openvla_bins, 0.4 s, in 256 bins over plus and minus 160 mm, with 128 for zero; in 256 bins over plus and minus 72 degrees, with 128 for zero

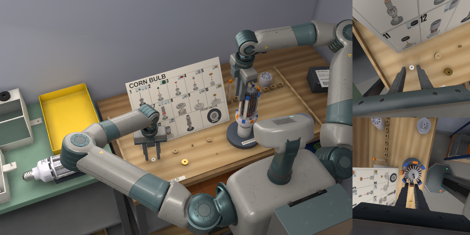R 248 -86 1630, 2 66 75, 37 69 -61, 20. L -99 163 1755, 3 66 75, 99 -10 6, 37. Base. Camera 1468, -2 -65 -76

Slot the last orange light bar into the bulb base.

117 103 112 127 117 115 40 128 128 128 128 128 128 74 128 128 128
